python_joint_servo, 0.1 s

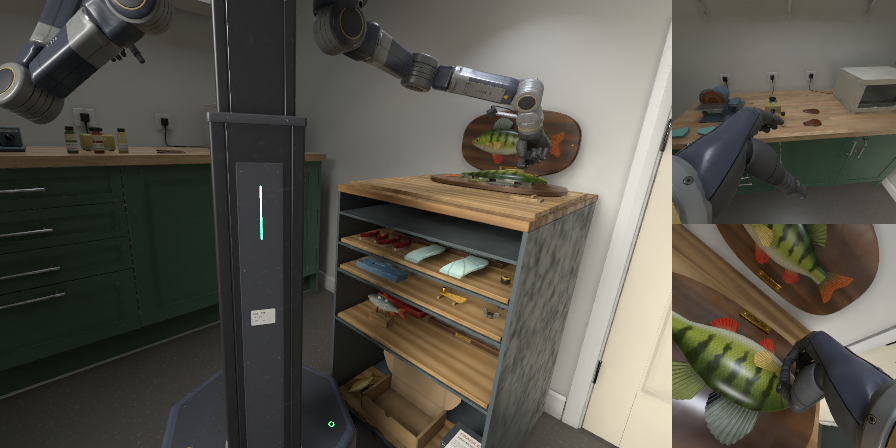R joints 75 78 97 51 -47 -64 -77, 48 -805 929, 1 -1 -100, 44 -90 2, 0, tips 17 42 105, 19 52 106, 7 43 63, -10 42 56, -22 41 51. L joints 81 54 -34 135 61 -98 62, 399 319 1208, 51 -39 -76, -77 -61 -21, 96, tips 15 12 123, 21 -106 124, 4 -106 125, -13 -107 122, -28 -104 102. Torso joints 638. Base. Camera -754 39 1010, 92 -29 -26, -29 -96 4
right.servo_j([1.309, 1.363, 1.699, 0.896, -0.819, -1.118, -1.346])
right.gripper.move(0.000)
right.move_thumb(0.017, 0.042, 0.105)
right.move_index(0.019, 0.052, 0.106)
right.move_middle(0.007, 0.043, 0.063)
right.move_ring(-0.010, 0.042, 0.056)
right.move_little(-0.022, 0.041, 0.051)
left.servo_j([1.417, 0.940, -0.586, 2.359, 1.068, -1.715, 1.084])
left.gripper.move(0.096)
left.move_thumb(0.015, 0.012, 0.123)
left.move_index(0.021, -0.106, 0.124)
left.move_middle(0.004, -0.106, 0.125)
left.move_ring(-0.013, -0.107, 0.122)
left.move_little(-0.028, -0.104, 0.102)
torso.move(0.638)
base.move(0.000, 0.000, 0.000)

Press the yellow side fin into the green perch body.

right.servo_j([1.301, 1.376, 1.703, 0.909, -0.846, -1.125, -1.343])
right.move_thumb(0.019, 0.051, 0.099)
right.move_index(0.021, 0.042, 0.100)
right.move_middle(0.007, 0.043, 0.065)
right.move_ring(-0.010, 0.042, 0.057)
right.move_little(-0.021, 0.040, 0.052)
left.servo_j([1.420, 0.939, -0.582, 2.355, 1.072, -1.714, 1.080])
